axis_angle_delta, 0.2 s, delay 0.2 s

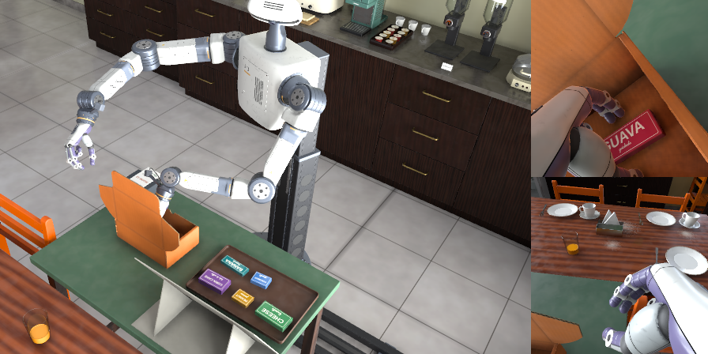R 731 -119 263, -7 53 -85, 99 14 0, 26, tips 15 26 125, 24 67 125, 6 67 125, -10 40 66, -21 39 60. L 590 50 18, 0 0 -100, -95 -31 0, 69, tips 15 -5 124, 24 -88 125, 7 -88 125, -10 -41 62, -22 -39 56. Base. Camera 1167 1436 1445, -48 -62 -62, -82 57 7

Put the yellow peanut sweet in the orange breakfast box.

right position: 0.0 0.0 0.0; gripper: 2.6; thumb: 0.0 0.0 0.0; index: 0.0 0.0 0.0; middle: 0.0 0.0 0.0; ring: 0.0 0.0 0.0; little: 0.0 0.0 0.0
left position: 0.0 0.0 1.2; gripper: 6.9; thumb: 0.0 0.1 0.0; index: 0.0 0.0 0.0; middle: 0.0 0.0 0.0; ring: 0.0 0.0 0.4; little: 0.0 0.0 0.3
base: 0.0 0.0 0.0
